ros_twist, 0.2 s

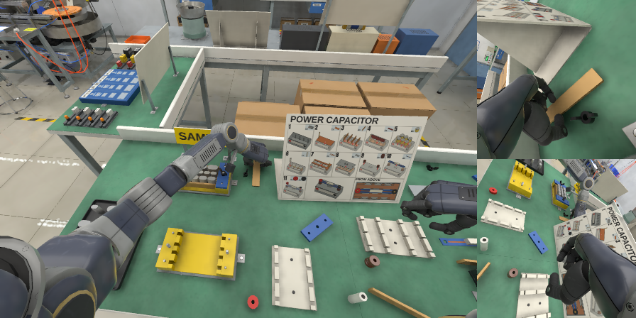R 332 -378 208, 0 0 -100, 41 91 0, 13, tips 17 27 106, 17 66 108, 6 44 74, -10 40 66, -22 40 59. L 615 -11 5, 28 0 -96, 0 100 0, 13, tips 17 -27 107, 17 -66 108, 6 -45 63, -10 -42 57, -22 -41 51. Base. Head 6 50. Camera 110 7 646, 64 7 -77, 11 -99 0

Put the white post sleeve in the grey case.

right_twist: {linear: {x: 0.000, y: 0.000, z: 0.000}, angular: {x: 0.00, y: 0.00, z: 0.00}}
right_gripper: {position: 0.013}
right_thumb: {thumb_x: 0.000, thumb_y: 0.000, thumb_z: 0.000}
right_index: {index_x: 0.000, index_y: 0.000, index_z: 0.000}
right_middle: {middle_x: 0.000, middle_y: 0.000, middle_z: 0.000}
right_ring: {ring_x: 0.000, ring_y: 0.000, ring_z: 0.000}
right_little: {little_x: 0.000, little_y: 0.000, little_z: 0.000}
left_twist: {linear: {x: -0.001, y: 0.001, z: 0.054}, angular: {x: 0.00, y: 0.00, z: 0.00}}
left_gripper: {position: 0.000}
left_thumb: {thumb_x: 0.001, thumb_y: 0.010, thumb_z: 0.005}
left_index: {index_x: 0.000, index_y: -0.010, index_z: 0.005}
left_middle: {middle_x: 0.000, middle_y: -0.001, middle_z: 0.005}
left_ring: {ring_x: 0.000, ring_y: 0.000, ring_z: 0.000}
left_little: {little_x: -0.002, little_y: 0.000, little_z: 0.006}
cmd_vel: {linear: {x: 0.000, y: 0.000}, angular: {z: 0.00}}
head: {pan: 0.00, tilt: 0.00}
